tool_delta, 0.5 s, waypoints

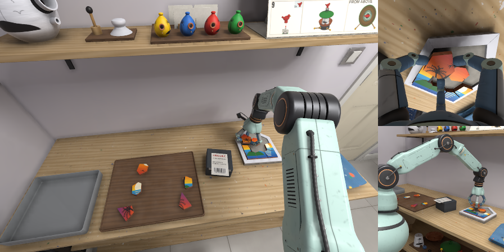R 317 674 566, -4 100 -1, 99 4 16, 51, tips 0 -34 136, 29 16 135, -29 16 135. Base. Head -8 45. Camera 717, 0 71 71, 100 0 0

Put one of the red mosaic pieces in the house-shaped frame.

R500500510500500501485t500505499i496497499m503497499 B500500500
